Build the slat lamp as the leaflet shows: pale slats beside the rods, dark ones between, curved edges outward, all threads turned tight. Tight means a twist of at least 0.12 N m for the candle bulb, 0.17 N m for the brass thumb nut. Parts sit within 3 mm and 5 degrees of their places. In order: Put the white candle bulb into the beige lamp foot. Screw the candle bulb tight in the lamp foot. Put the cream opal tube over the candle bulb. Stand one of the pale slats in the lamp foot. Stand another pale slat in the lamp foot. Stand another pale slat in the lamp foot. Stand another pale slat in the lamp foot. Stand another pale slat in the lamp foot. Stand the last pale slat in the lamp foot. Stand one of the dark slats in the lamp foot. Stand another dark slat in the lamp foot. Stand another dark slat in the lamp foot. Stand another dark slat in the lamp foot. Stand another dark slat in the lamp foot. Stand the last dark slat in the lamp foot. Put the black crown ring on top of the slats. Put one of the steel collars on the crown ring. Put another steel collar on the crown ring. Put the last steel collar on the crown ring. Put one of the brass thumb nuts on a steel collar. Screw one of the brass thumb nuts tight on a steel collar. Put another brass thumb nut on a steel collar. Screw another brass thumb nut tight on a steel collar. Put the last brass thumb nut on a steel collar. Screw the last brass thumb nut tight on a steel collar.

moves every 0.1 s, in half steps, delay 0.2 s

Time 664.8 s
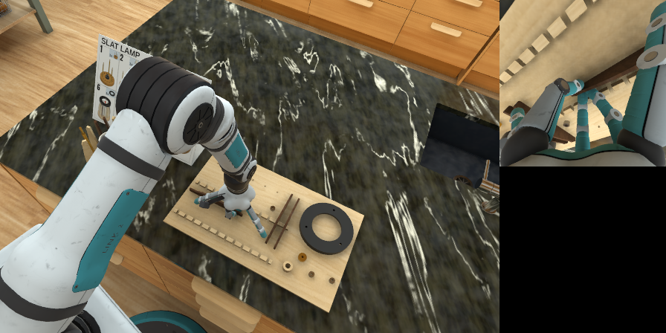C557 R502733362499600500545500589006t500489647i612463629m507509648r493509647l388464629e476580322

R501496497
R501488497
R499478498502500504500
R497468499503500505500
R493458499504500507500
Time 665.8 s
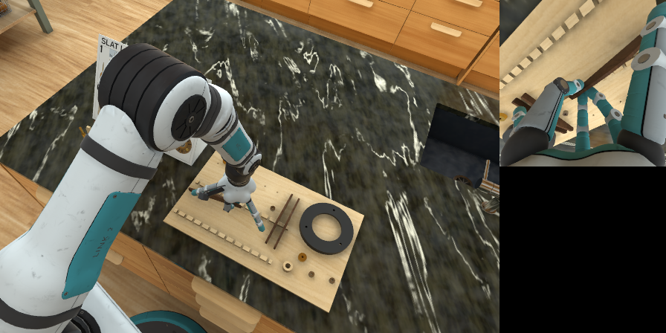C557 R499719364492600504545500589006t500490647i611464631m507509647r493509647l390464632e473569316

R466450513506500513500
R469458513505500511500
R476468510503500510500l501500500
R483478506
R489490501502500504500
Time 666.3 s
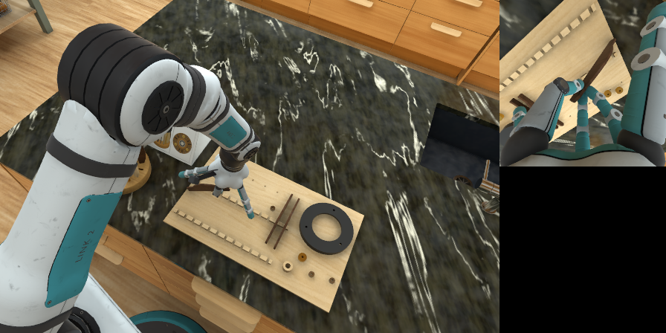C557 R490706368482598510545500589006t500490647i611464631m507509647r493509647l389464631e469562311

R495496498
hold
hold
Rt500504498m497497498r502497498
Rt500506497i497501502m496495497r504495497l502500502
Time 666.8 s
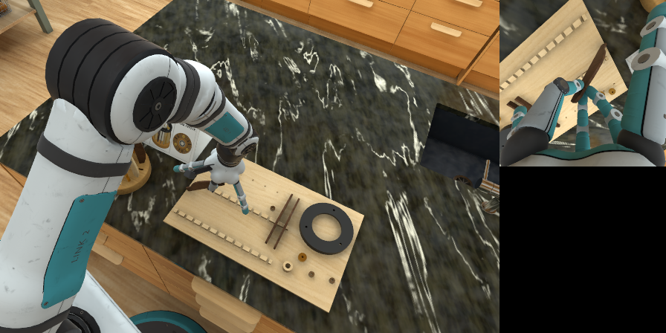C557 R488704369479597510545500589006t500490647i611464631m507509647r493509647l391465632e468561311

Rt500507496i495502504l504501503
Ri494502505l505502504
Rt500506497i494502505l506502505
Ri494502505m496495496l505502504
R501492497i494502504l506502504
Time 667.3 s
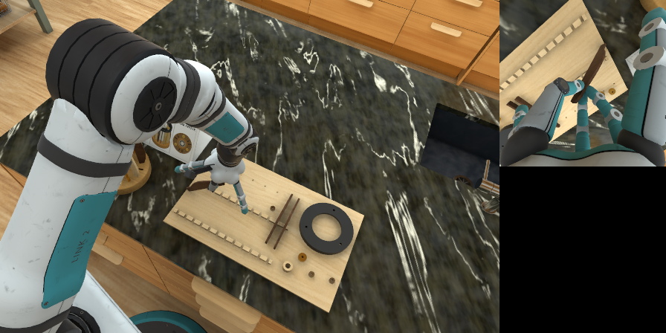C557 R488704369479597510545500589005t500490646i606465635m507509647r493509647l395466635e468561311

R501462497498500496500l506502504
R498432496496504491500i497501502m496495497l507502504
R489428501492518484500i496502502
R482440505487536479500
R479448508486544476500l502501502
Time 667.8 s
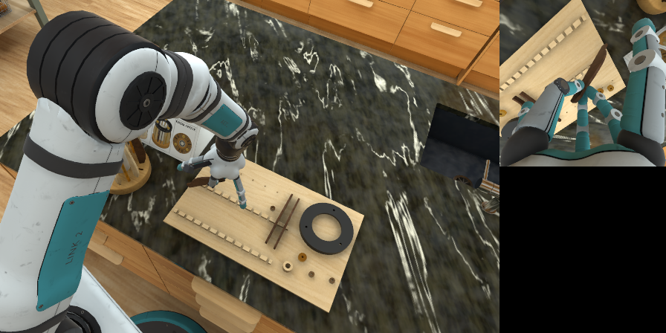C557 R488695369484598509548500588005t500490647i599468640m507508647r493508647l403469641e462554306

R475462513484546477500i497501502
R467476514481548480500
R463484516480552483500
R460490518476560483500
R454494521471570483500r504495497l499500499
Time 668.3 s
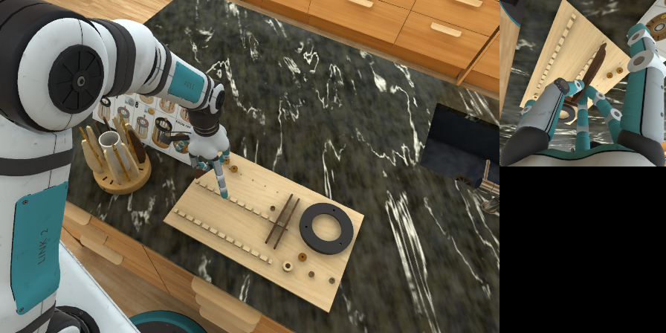C557 R481685372505600495579499561005t500490647i594470643m507508647r493508647l406470643e452551308

R452498524469576487500
R452500524470580493500
R454502521470582499500l501500500
R456502520472584503500
R454502521478584505500
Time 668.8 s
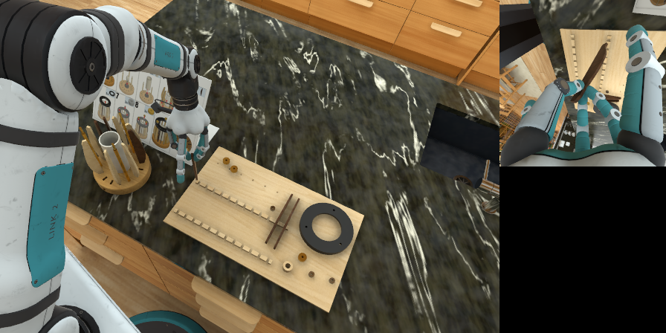C557 R469684379502593464600498499005t500490647i593470643m507508647r493508647l405470643e449565323

R454500519487586504500
R451500518494588505500
R449498519500588504500
R447500520501588502500
R443500520502588499500
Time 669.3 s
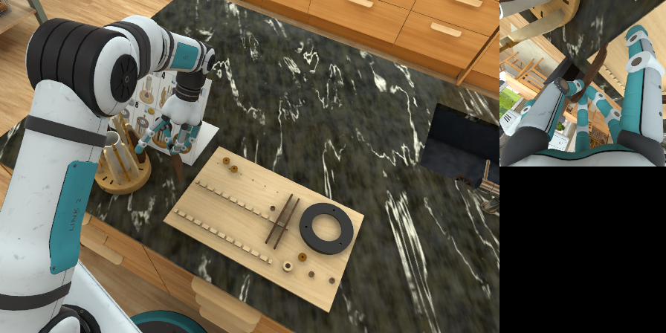C557 R455684385466587463569496428005t500490647i593470643m507508647r493508647l407470643e454571326

R436502519502586499500
R428502518503584501500
R431504514503566501500
R439506508502542499500
R449506505502522499500
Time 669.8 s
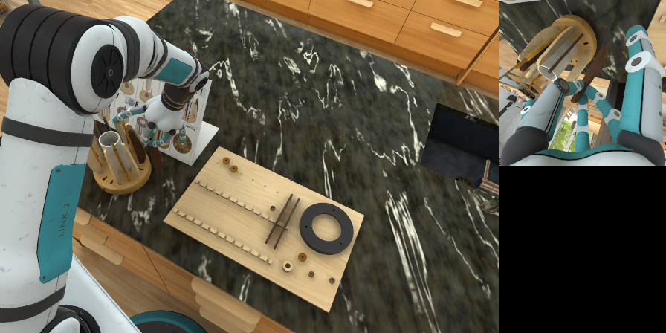C557 R437685392450587497498496400005t500490647i593470643m507508647r493508647l407470643e449562320

R459506503
R476502501
hold
hold
hold
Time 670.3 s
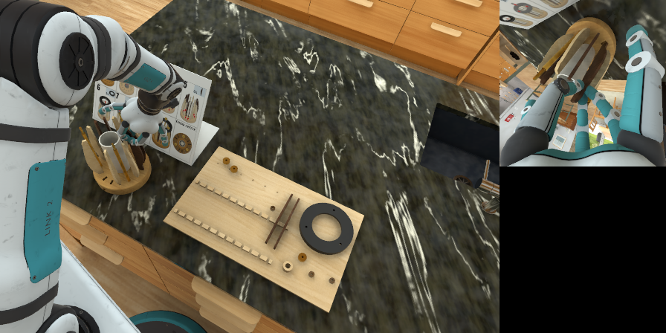C557 R426687394451587505484496401005t500490647i593470643m507508647r493508647l407470643e445560320

hold
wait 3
Rt500505497r505495496
hold
hold
R496498500
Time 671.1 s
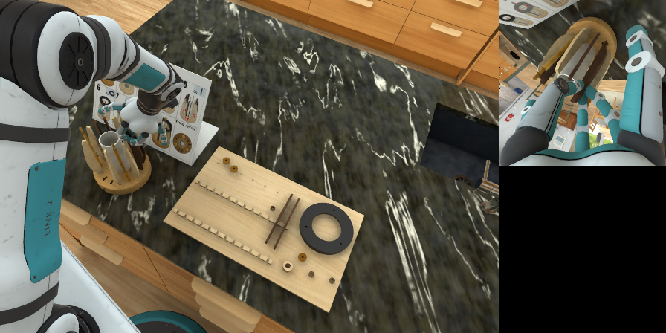C557 R427687394451587505484497401005t500490647i593470643m507508647r494508647l407470643e445560320

R495498503
R496500502
hold
R499502498
R501502497
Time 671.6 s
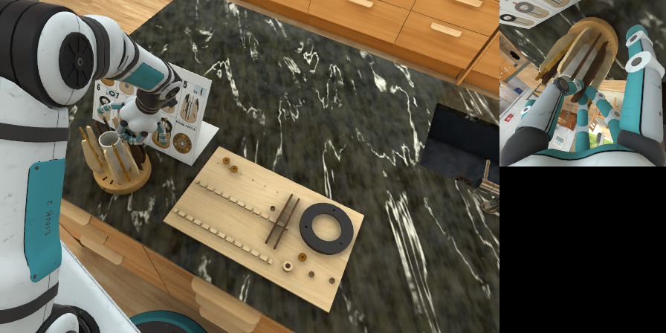C557 R426687395451587505484497401005t500490647i593470643m507508647r494508647l407470643e445561320

R500504496
R500504496
R501506497
R501508497
hold
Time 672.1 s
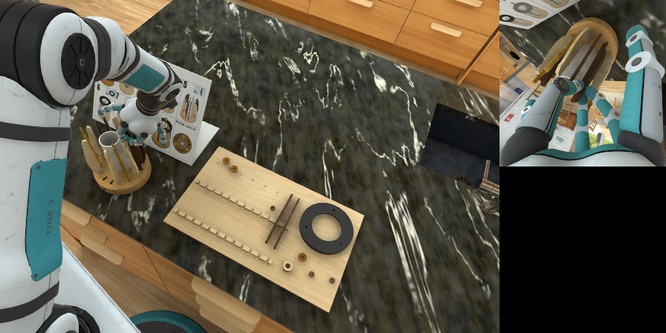C557 R426689395451587505484497401004t500490647i593470643m507508647r494508646l407470643e445562321

hold
hold
Rr503496498
hold
hold
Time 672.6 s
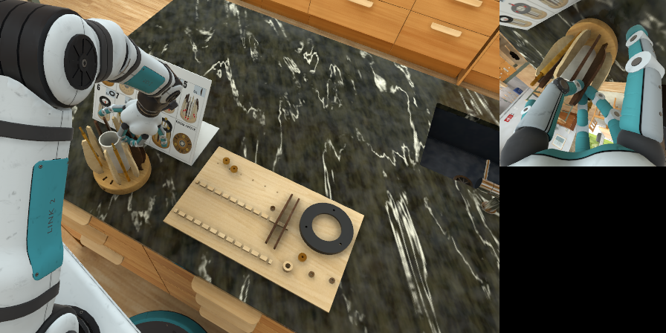C557 R426690395451587505484497401004t500490646i593470643m506508647r494508646l407470643e445562321

Rt500505498r504496497
hold
hold
R501490497
R501484497
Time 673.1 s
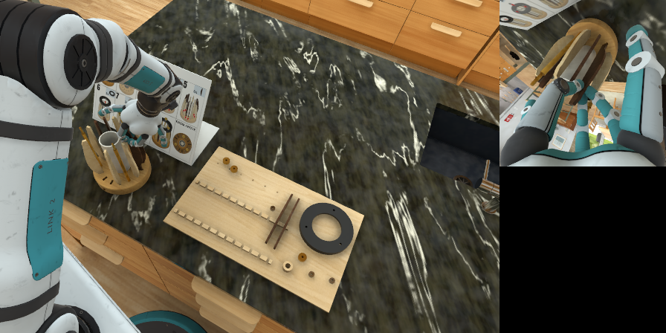C557 R426690395451587505484497401004t500490647i593470643m506508647r494508647l407470643e445562321

R499486498
hold
R500498496
hold
hold
hold
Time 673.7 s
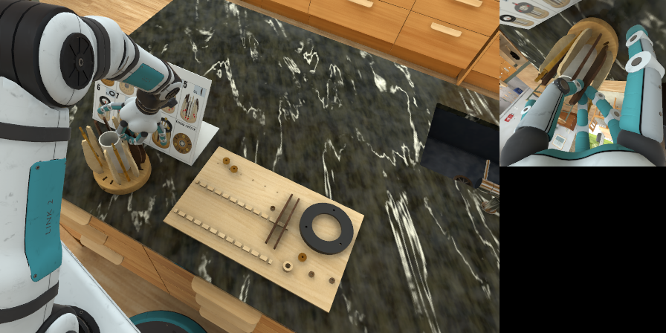C557 R426688395451587505484497401005t500490647i593470643m506508647r494508647l407470643e445561321

hold
R502498495504502500500
R503500492507504501500
R504500489509506500500
R502498490509504500500
R501498493
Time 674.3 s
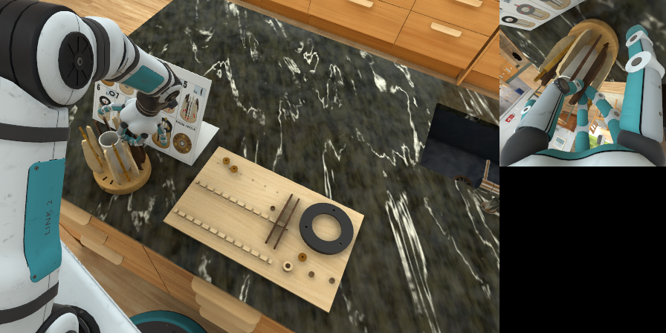C557 R426688395451587508483499402005t500490647i593470643m506508647r494508647l407470643e445560320

hold
hold
R500498496
hold
hold
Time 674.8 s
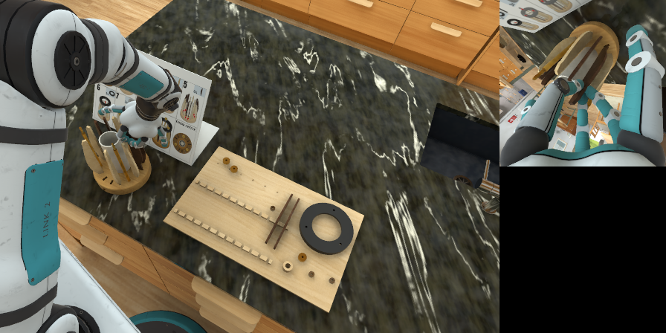C557 R426688394451586512481503402005t500490647i593470643m506508647r494508647l407470643e445559318

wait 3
R500500496
R500504496
R501506497
R499506498
R499506498
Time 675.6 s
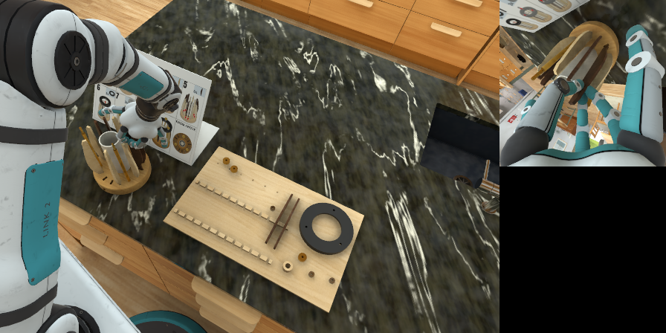C557 R426689394451586512481503402005t500490647i593470643m506508647r494508647l407470643e445559318

R500506496
hold
hold
R501498497
hold
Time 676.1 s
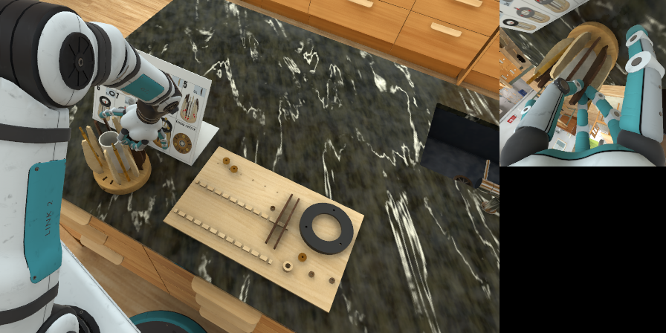C557 R426691394451586512481503402005t500490647i593470643m506508647r494508647l407470643e445560320

hold
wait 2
R499500498500502500500
R499502498
R499502498500502500500
Rt500504498m497497498r503497498
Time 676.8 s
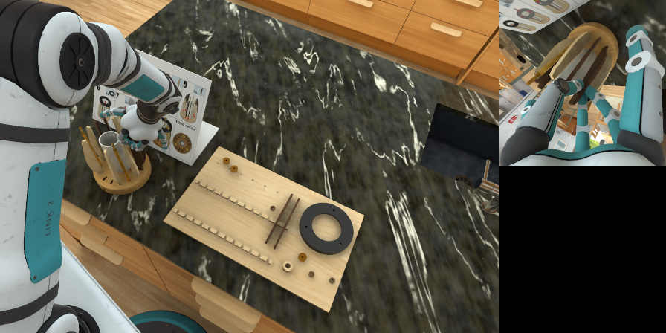C557 R426691394451586512480503402005t500490647i593470643m506508647r494508647l407470643e445561320

R500498496t500501499m499499499r501499499
Rt500499500m500501500r500501500
hold
Rt500499500m501501500r499501500
hold
Rt500497500m502502500r498502500
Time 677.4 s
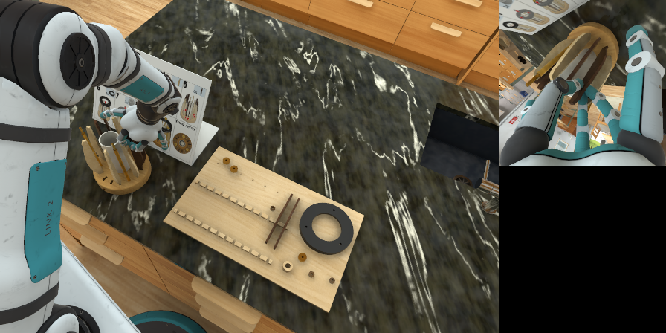C557 R426692394451586513480503402008t500488648i593470643m507509647r493509647l407470643e445561320

Rm502503500
Rr499502500
Rr499502500
Rr499503500
hold
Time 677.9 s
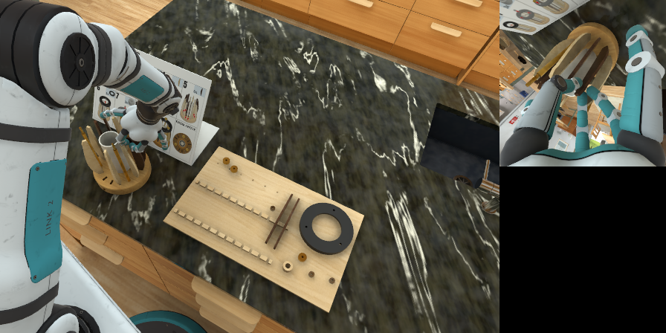C557 R426692394451586513480503402013t500485648i593470643m510512647r491510646l407470643e445561320

hold
R519470493499494498500
R543444487501484497500
R576454482502460495500i505498497r500501501l494498497
R600486481500434491500t500500499i512496492m499500499r500499500l489496493
R605514486499418489500i513496491r501499500l487496492
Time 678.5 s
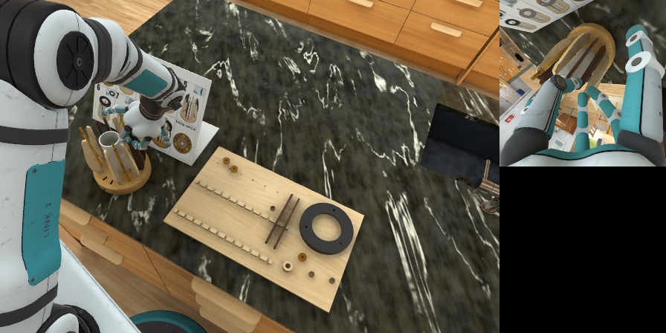C557 R432685392451587509488503401015t500485648i594470643m510512647r491512646l407470643e448558317

R597528487501412488500i512496491l488496491
R587530486503412487500i509497492l490497492
R580526485505412488500i507498494
R575526485508410489500
R573526486509410491500l498499498
